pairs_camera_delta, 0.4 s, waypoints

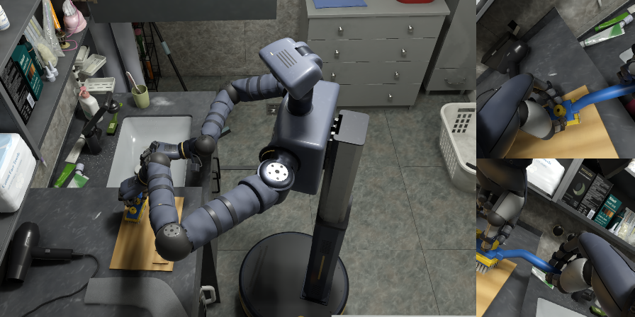R -314 38 1585, -61 60 51, -79 -44 -43, 11, tips 15 33 125, 21 59 125, 4 59 125, -13 57 122, -28 56 110. L -339 138 1516, 3 64 77, 100 -8 2, 23, tips 15 -27 124, 24 -66 125, 6 -66 125, -10 -40 66, -21 -39 60. Base. Camera 2323, -3 -64 -77

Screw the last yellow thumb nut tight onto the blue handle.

R: position x=+0 y=+0 z=+0 grip=-11 thumb thumb_x=+0 thumb_y=+19 thumb_z=-7 index index_x=+0 index_y=-14 index_z=-5 middle middle_x=-1 middle_y=-2 middle_z=-1 ring ring_x=+0 ring_y=-2 ring_z=+0 little little_x=+0 little_y=+0 little_z=+0 | L: position x=-2 y=+0 z=+3 rotation rx=+0.1 ry=+0.1 rz=-0.7 grip=-6 thumb thumb_x=+0 thumb_y=-3 thumb_z=+0 index index_x=+0 index_y=+4 index_z=+0 middle middle_x=+0 middle_y=+4 middle_z=+0 ring ring_x=+0 ring_y=+0 ring_z=+0 little little_x=+0 little_y=+0 little_z=+0 | base forward=+0 left=+0 turn_left=+0.0
